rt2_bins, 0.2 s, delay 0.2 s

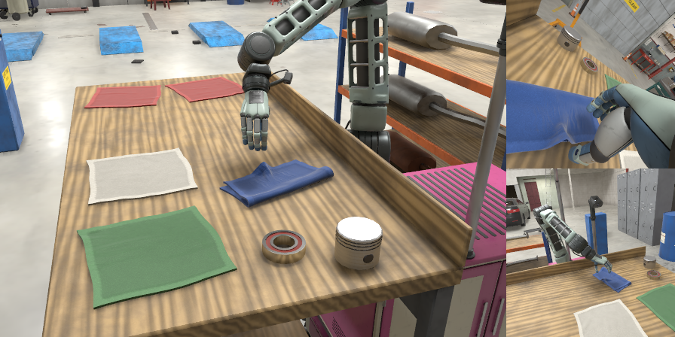R 636 103 970, 0 9 -100, 32 94 8, 53, tips 12 6 105, 18 72 105, 3 72 105, -11 73 102, -23 75 92. Camera 944 1111 1410, -25 -87 -44, -96 28 -1

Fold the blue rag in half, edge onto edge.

0 128 128 126 125 129 101 85 128 128 128 128 128 128 128 128 128 128 128 128 128 128 128
